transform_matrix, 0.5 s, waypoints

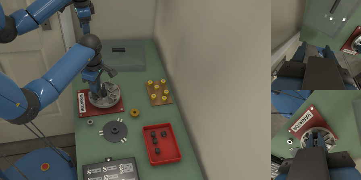R 407 79 66, 0 0 -100, 62 79 0, 14. L 430 330 162, 0 0 -100, 0 -100 0, 60. Base. Camera 295 -640 908, 24 60 -76, 94 -33 3
right matrix: -0.788 0.615 0.003 0.407 0.615 0.788 -0.003 0.079 -0.004 -0.001 -1.000 0.066; gripper: 0.014
left matrix: 1.000 0.000 0.000 0.430 0.000 -1.000 0.000 0.330 0.000 0.000 -1.000 0.162; gripper: 0.060
base: 0.000 0.000 0.000

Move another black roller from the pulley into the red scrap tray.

right matrix: -0.788 0.616 0.004 0.407 0.616 0.788 -0.002 0.077 -0.004 0.001 -1.000 0.103; gripper: 0.000
